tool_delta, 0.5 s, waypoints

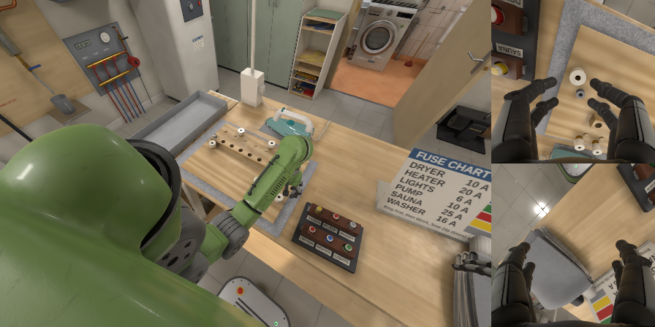R 591 562 23, 0 100 1, -29 -1 96, 126, tips 18 -74 147, 18 74 147, -18 74 147, -18 -74 147. L 149 667 376, 2 100 3, -96 1 27, 49, tips 18 33 146, 18 -33 147, -18 -32 146, -18 33 146. Base. Head 37 53. Camera 767, 0 80 60, 100 0 0

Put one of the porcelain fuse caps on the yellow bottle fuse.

R500500500 L451607510498504472501t500500500i500500500m500500500r500500500 B500500501 E500500
